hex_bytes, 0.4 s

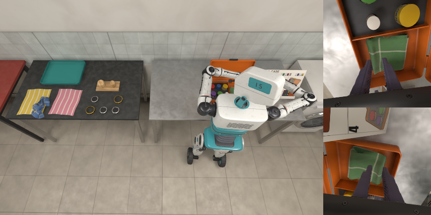R 839 1410 953, -26 96 9, -2 9 -100, 26. L 722 1410 953, 26 96 8, 2 -9 100, 26. Base. Camera 1530, -1 87 48, 100 1 0

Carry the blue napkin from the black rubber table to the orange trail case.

7C88027E18198218A9C2388A8147B0800809771C32800800800
